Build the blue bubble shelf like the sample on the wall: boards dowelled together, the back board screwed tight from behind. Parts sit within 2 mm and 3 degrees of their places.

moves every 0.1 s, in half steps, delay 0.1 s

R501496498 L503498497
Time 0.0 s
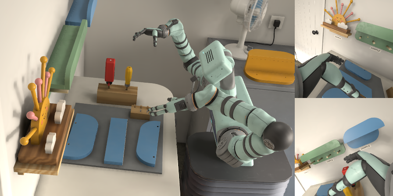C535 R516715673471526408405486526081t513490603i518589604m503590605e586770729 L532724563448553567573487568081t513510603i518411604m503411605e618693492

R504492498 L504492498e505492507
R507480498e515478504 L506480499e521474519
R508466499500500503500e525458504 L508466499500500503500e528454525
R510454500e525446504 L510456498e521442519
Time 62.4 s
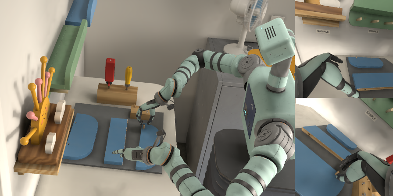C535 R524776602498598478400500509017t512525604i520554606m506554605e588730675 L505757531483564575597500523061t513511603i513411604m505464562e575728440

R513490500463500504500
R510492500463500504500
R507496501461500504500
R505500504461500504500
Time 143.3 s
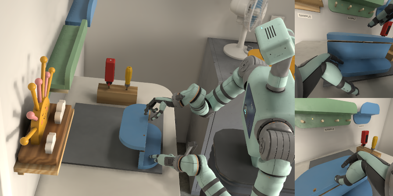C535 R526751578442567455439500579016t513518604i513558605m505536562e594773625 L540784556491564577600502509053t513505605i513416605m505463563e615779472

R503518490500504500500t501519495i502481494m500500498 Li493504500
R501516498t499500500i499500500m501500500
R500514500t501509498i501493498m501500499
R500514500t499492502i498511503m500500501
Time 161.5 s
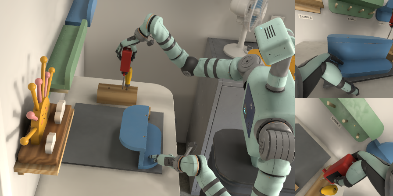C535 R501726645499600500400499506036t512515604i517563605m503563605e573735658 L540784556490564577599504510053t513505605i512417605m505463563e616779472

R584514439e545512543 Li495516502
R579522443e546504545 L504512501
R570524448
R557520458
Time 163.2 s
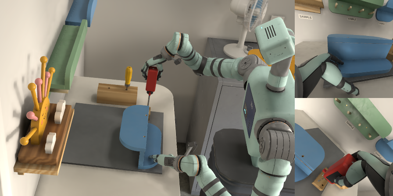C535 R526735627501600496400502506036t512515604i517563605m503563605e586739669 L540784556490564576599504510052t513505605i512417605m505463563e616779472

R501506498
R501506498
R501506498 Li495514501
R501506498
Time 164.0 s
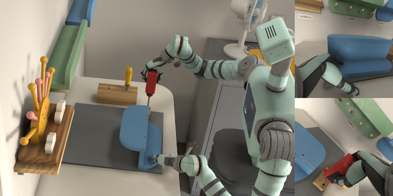C535 R526738627501600496400501506036t512515604i517563605m503563605e588742668 L540784556490564577599504510053t513505605i513417605m505463563e616779472

R500484500
R500468500
R501454498e484460513
R501448498e483456512 Li495513501
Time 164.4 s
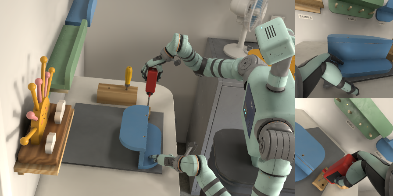C535 R526734627501600496400502506036t512515604i517563605m503563605e586736670 L540784556490564576599504510052t513505605i513417605m505463563e616779472

R501450498e486454512
R501466498
R503484500
hold
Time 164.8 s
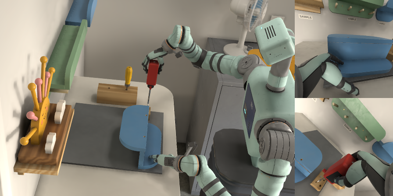C535 R526726627501600496400502506036t512515604i517563605m503563605e584730672 L540784556490564577599504510052t513505605i513417605m505463563e616779472

hold
hold
hold
R500496497
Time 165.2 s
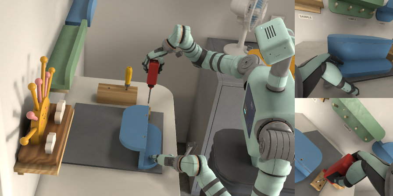C535 R526726627501600496400502506036t512515604i517563605m503563605e584730672 L540784556490564577599504510052t513505605i513417605m505463563e616779472

R500498497
hold
Li495512502
hold
hold
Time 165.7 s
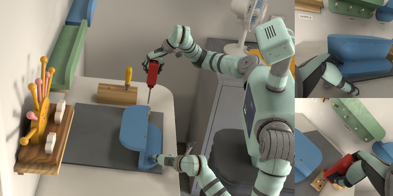C535 R526727627501600496400502506036t512515604i517563605m503563605e584730672 L540784556490564577599504510052t513505605i513417606m505463563e616779472

R501476498 Li495512501
R501452498497500500500
R501434493e483442505
R501424486e479430501 Li495511500
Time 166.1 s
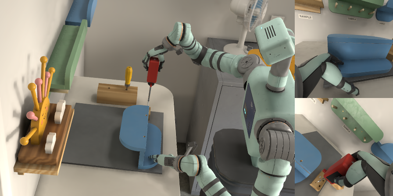C535 R526720627501600495400502507036t512515604i517563605m503563605e582722673 L540784556490564577599504510052t513505605i513417606m505463563e616779472

R499426466e472424493
R497438443e465430482
R493466425e458450466
R492492414e457472461
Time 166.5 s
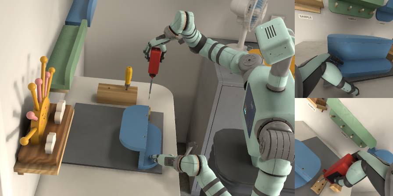C535 R526707618501600495400502507036t512515604i517563605m503563605e574707669 L540784556490564576599504510053t513505605i513416605m505463563e616779472

R493502420e460484457
R494504434e468490464 Li495512501
R499502450e475492470
R499500463
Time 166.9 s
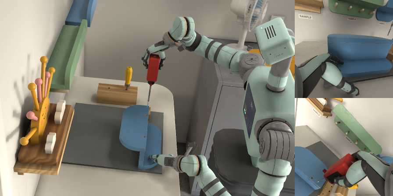C535 R524708602501600495400502507036t512515604i517563605m503563605e567703661 L540784556490564577599504510053t513505605i513417605m505463563e616779472

R497498475
R499498482 Li495512502
hold
hold
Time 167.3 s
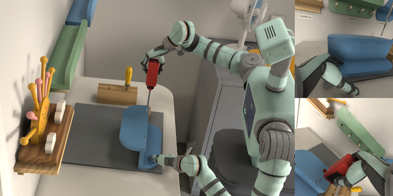C535 R524709597501600495400502507036t512515604i517563605m503563605e565702658 L540784556490564577599504510052t513505605i513417605m505463563e616779472

Li494511501
hold
hold
hold
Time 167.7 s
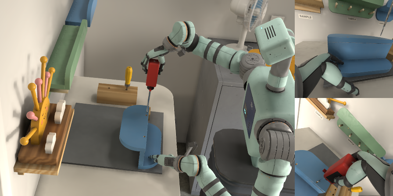C535 R524709597501600495400502507036t512515604i517563605m503563605e565703658 L540784556490564577599503510052t513505605i513417606m505463563e616779472

R501500498
R500504500
R500506500e505496507
R500506500
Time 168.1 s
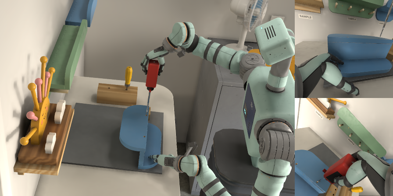C535 R523710597501600495400502507036t512515604i517563605m503563605e565703659 L540784556490564577599503510052t513505605i513417606m505463563e616779472

R500506500 Li494510500
R501504498
R501504498
R500504500
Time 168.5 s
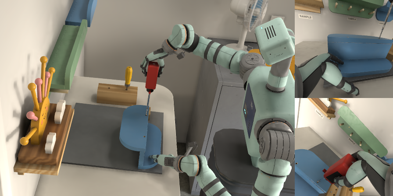C535 R523712596501600495400501507036t512515604i517563605m503563605e566704659 L540784556490564577599504510053t513505605i513417605m505463563e616779472

R502502501
R503502500
hold
hold
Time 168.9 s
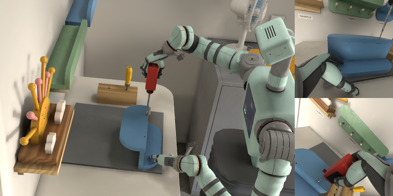C535 R524713597501600495400502507036t512515604i517563605m503563605e566705660 L540784556490564577599504510053t513505605i513416605m505463563e616779472

Li493511501
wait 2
R500502500
R500508500
R502508501
R502508501
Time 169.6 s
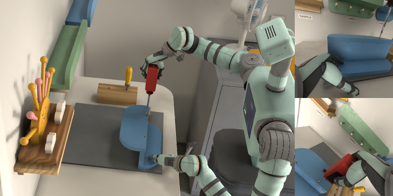C535 R523715597501600495400501506036t512515604i517563605m503563605e566706660 L540784556490564577599504510053t513505605i513416605m505463563e616779472

R500510500
R501510498
R501508498
R501512498
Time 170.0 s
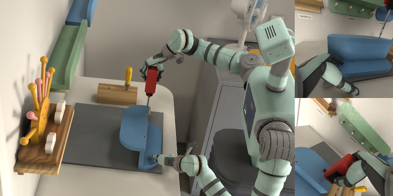C535 R524717597501600495400501507036t512515604i517563605m503563605e566708660 L540784556490564577599504510053t513505605i513416605m505463563e616779472

R500512500
hold
hold
hold
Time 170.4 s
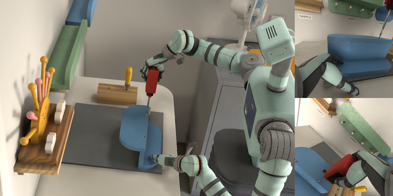C535 R524717597501600495400501506036t510514604i517562605m504563605e567709660 L540784556490564577599504509053t513505605i513416605m505463563e616779472

hold
hold
hold
hold
